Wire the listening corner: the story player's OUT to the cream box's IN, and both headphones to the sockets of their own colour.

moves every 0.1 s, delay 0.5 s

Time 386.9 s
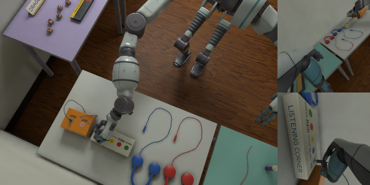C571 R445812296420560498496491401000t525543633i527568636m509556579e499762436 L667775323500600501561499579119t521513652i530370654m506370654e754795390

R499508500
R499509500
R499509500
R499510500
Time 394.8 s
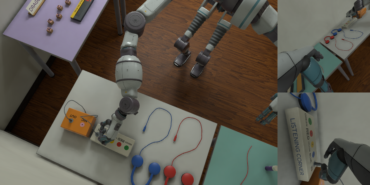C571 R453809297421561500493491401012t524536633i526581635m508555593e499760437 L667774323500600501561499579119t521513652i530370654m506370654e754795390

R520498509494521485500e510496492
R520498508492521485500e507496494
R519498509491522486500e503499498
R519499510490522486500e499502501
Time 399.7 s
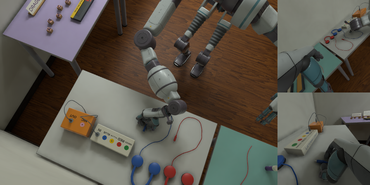C571 R515834310472581448412500547011t525536633i526580635m508555593e514792431 L667774323500600501561499579119t521513652i530370654m506370654e754795390

Rt499503501i500495500
Rt499504501i500495500
Rt499504500i500495500
Rt499500500i500499500
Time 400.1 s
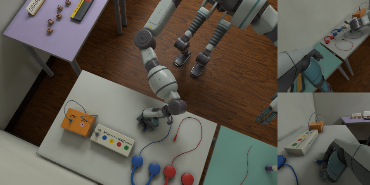C571 R515834310472581448412500547004t525540633i527574635m508555593e514792431 L667774323500600501561499579119t521513652i530370654m506370654e754795390

Rt500503498i501497497m500500498
R499501500t500504498i501496497m501499496
R499498500t500506498i501494497
R500494500m500500496
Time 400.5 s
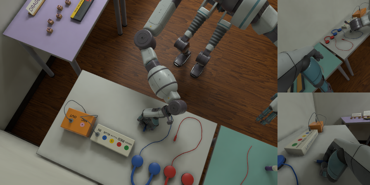C571 R515833310472581448412500547000t525543633i527568636m508555593e514792431 L667774323500600501561499579119t521513652i530370654m506370654e754795390

R500490500t500507497i501493497m500500496
R500488500t500505498i501495498m500500496
R500487500i501495497m500500496
R500490500m500500496
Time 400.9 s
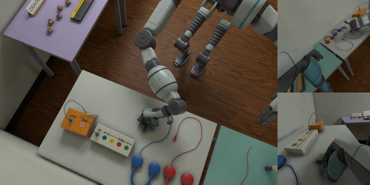C571 R515834310472581448412500547000t525543633i528568635m508554591e514792431 L667775323500600501561499579119t521513652i530370654m506370654e754795390

Rm500500496
hold
Rm500501497
hold
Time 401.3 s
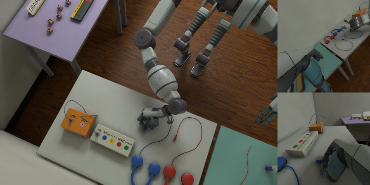C571 R515830310472581448412500547000t524543633i527568636m509554586e514791431 L667775323500600501561499579119t521513652i530370654m506370654e754795390

hold
hold
R500501500
hold
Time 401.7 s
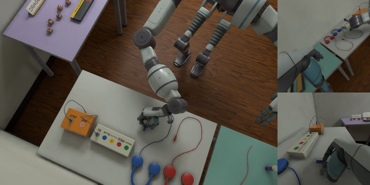C571 R515828310472581448412500547000t524543634i527567636m509555580e513790431 L667775323500600501561499579119t521513652i530370654m506370654e754795390

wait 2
R497490499502496499500e493490502
R492479497505491498500e487482504
R485463496509485497500t501506497m500501499e480471506
R483454494513480496500e479465507
R479448493515477496500e481460505
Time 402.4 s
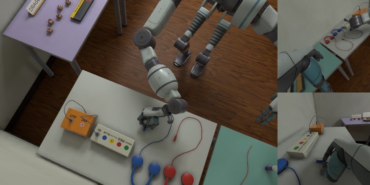C571 R515828310472581448412500547000t524543634i527567636m509555579e513790431 L667775323500600501561499579119t521513652i530370654m506370654e754795390

R479453492515476497500t501507497i501494497e485460504
R478468491515476499500t501508496i501493496
R479482491516476500500t501509496i502492495
R479493490516476502500t501510496i502491495
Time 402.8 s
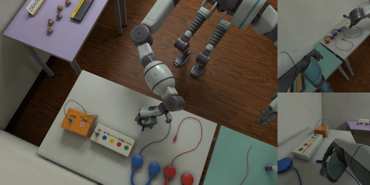C571 R512818309482586453406499533000t524543634i527568636m509556579e509783432 L667775323500600501561499579119t521513652i530370654m506370654e754795390

R479498490515476503500t501511495i502490494
R479500491514476505500
R480501491514476506500
R480501491514476507500
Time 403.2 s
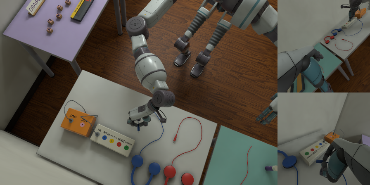C571 R504802306498596471400498499000t525543633i527568636m509556578e503767434 L667774323500600501561500579119t521513652i530370654m506370654e754795390

R481501491513477509500e509488493
R482501491512477510500e508489494
R482501492511476511500
R482502492510476512500
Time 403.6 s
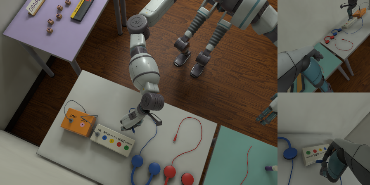C571 R495800304499600494407497464000t525543634i527568636m509556578e504761432 L667775323500600501561499579119t521513652i530370654m506370654e754795390

R482502492509477513500
R482502493508477514500
R482502494507476515500
R482502495505476515500
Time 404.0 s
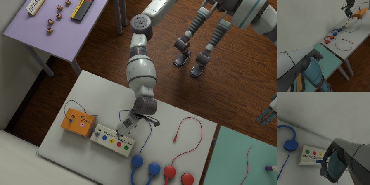C571 R486800300486598511425496434000t525543634i527568636m509556578e508756428 L667775323500600501561499579119t521513652i530370654m506370654e754795390

R482502496504477515500e483500513
R482503496503477515500e481500516
R483503496502478515500e481502517
R483503497500479514500e479504519
